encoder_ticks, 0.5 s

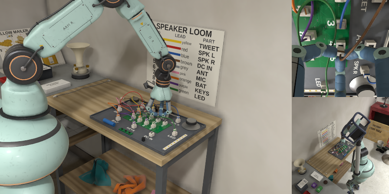R joints 25 43 98 12 37 -5, 462 -204 41, 0 9 -100, 87 -49 -4, 7, tips 0 -14 134, 8 10 133, -7 4 130. Torso joints 306. Base. Camera -412 -900 603, 69 61 -39, 67 -74 2
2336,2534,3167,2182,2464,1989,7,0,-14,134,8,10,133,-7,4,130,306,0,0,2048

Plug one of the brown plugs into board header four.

2309,2527,3190,2092,2414,1977,0,0,-9,131,6,4,130,-6,4,130,306,0,0,2048
